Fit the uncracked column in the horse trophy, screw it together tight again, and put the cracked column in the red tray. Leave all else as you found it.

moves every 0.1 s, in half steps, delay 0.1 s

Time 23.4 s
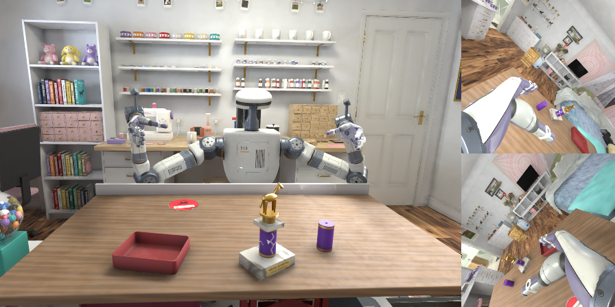C512 R431535499588520457453518414096t515488623i521606624m504606625r487607622l472604602e401601568 L606540517423520439436490577096t515512623i521394624m504394625r487393622l472396602e661601591

hold
R500496500 L500496500
R500486500e500486500 L500488500e500488500
R500474500e500474500 L500474500e500474500
R500460500e500460500 L500460500e500460500
R500448500e498450500 L500448500e504446500
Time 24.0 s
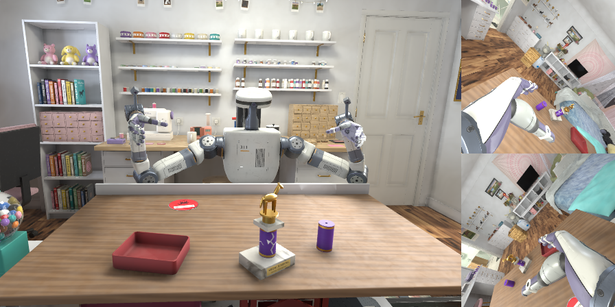C512 R431533499588520457453518414096t515488623i521606624m504606625r487607622l472604602e401598568 L606538517423520439436490577096t515512623i521394624m504394625r487393622l472396602e661598591

R500442500e496444500 L500444500e504440500
R500448500e498448500 L500446500e502446500
R500450500e500450500 L500448500e500450500
R500452500e500452500 L500452500e500452500
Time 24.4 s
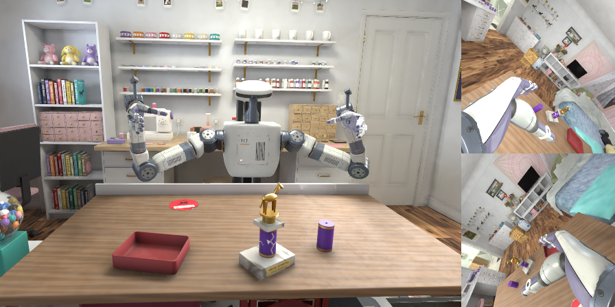C512 R431523499588520457453518414096t515488623i521606624m504606625r487607622l472604602e400588568 L606528517423520439436490577096t515512623i521394624m504394625r487393622l472396602e661588591

R500454500e500454500 L500456500e500456500
R500456500e500456500 L500456500e500456500
R500454500e500454500 L500454500e500454500
R500454500e500454500 L500454500e500454500
